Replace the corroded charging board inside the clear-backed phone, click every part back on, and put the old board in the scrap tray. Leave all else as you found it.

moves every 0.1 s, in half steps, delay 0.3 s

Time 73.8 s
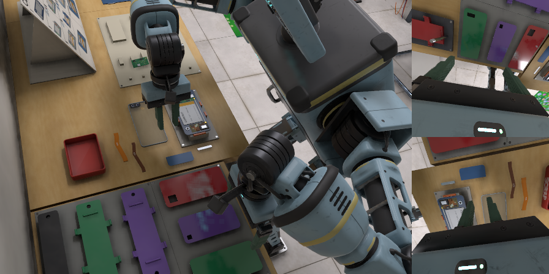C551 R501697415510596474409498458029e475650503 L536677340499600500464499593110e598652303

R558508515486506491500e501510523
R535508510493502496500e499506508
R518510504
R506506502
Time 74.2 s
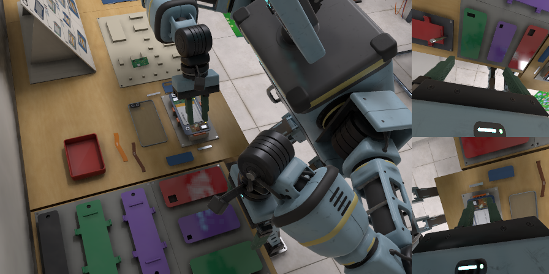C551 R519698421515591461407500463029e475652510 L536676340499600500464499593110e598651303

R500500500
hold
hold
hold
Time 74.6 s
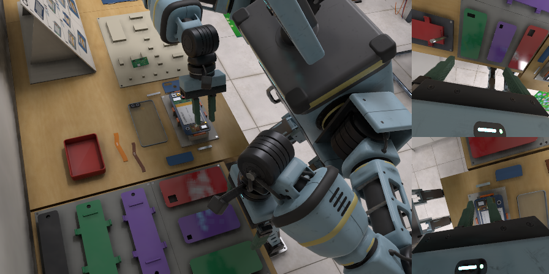C551 R520699421515591461407500463029e475653510 L536677340499600500464499593110e598652303

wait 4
R502512501
R502522501
R502522501
R500516500
R500512500
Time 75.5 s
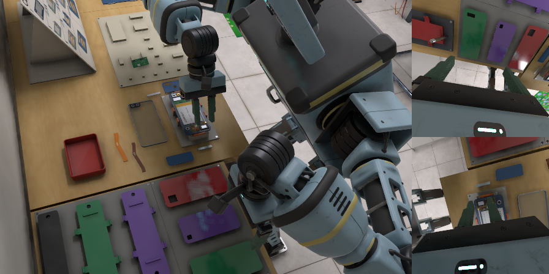C551 R521702421516591461407500463029e474655510 L536677340499600500464499593110e598652303

hold
R500502500
R500500500500500500490
hold
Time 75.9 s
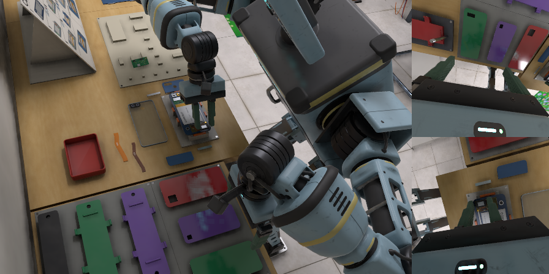C551 R521705421516591461407500463029e474656510 L536677340499600500464499593110e598652303

hold
R498500499
R500500500
R502500501
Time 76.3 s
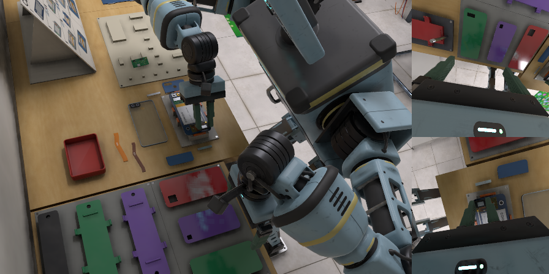C551 R521705421516591461407500463023e474656510 L536677340499600500464499593110e598652303

R506500502
hold
hold
hold
hold
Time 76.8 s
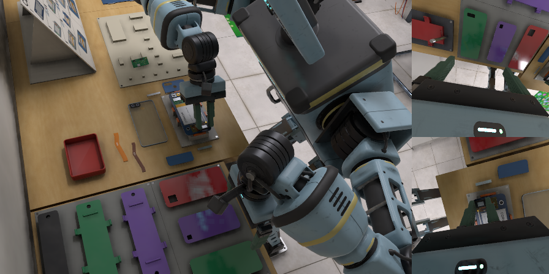C551 R521705421516591461407500463023e474656510 L536677340499600500464499593110e598652303

R502498501
R502496501
R501488498
R501482492
R506480477
R510482457
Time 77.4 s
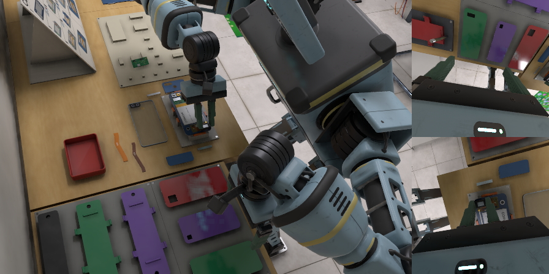C551 R522703421516591461407500463023e474656510 L536677340499600500464499593110e598652303

R513500437e500492432
R514522427e503504423
R511540442e503518440
R506546464
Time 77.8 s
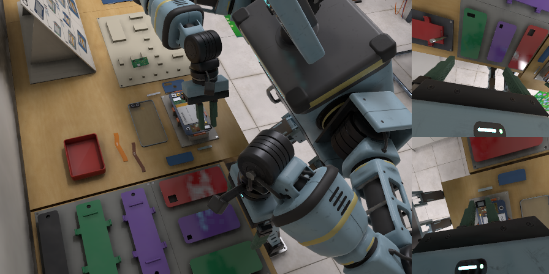C551 R523701412516591461407500463023e474653500 L536677340499600500464500593110e597653303

R503540484
R502526494
R501518498
R500510500
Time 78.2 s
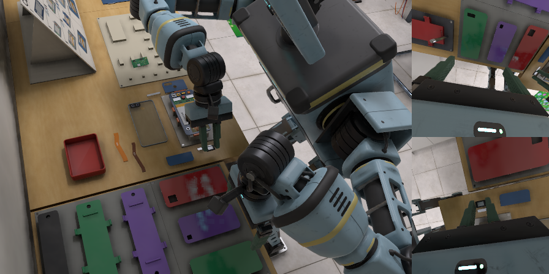C551 R525709403516591461407500463023e475658490 L536677340499600500464500593110e598652303

hold
hold
R497502501500500500514
R497500501500500500506
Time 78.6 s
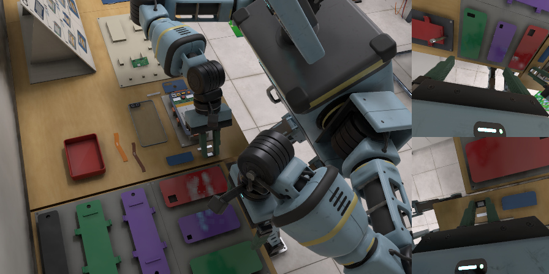C551 R526711403516590460407500463023e475659490 L536677340499600500464499593110e598652303

hold
R500496500
R500488500
R498476506
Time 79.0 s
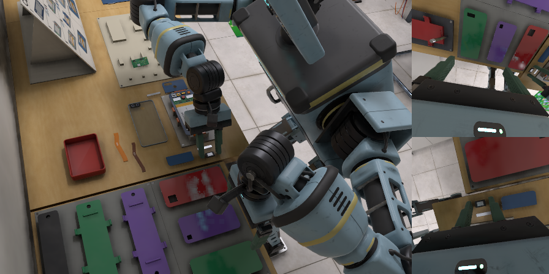C551 R525711403516590461407500463029e475659490 L536677340499600500464499593110e598652303

R495464520
R493458533500500500481
R486458554
R481462574e500476582
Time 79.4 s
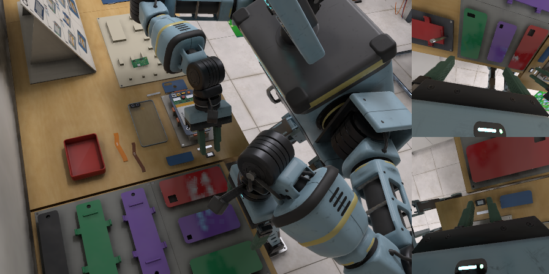C551 R525707405516590460407500463029e475657492 L536677340499600500464499593110e598652303

R477472585
R476480589
R476490591
R476496589
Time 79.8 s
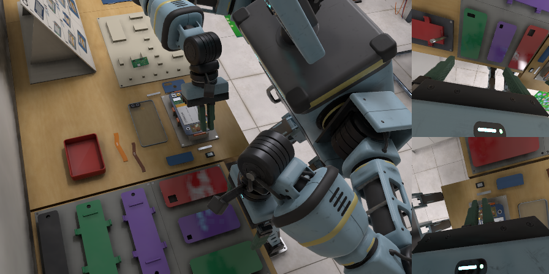C551 R520698422515590460407499463010e475652509 L536677340499600500464499593110e598652303

R480502578
R483506564e529506575
R490508543
R495508521
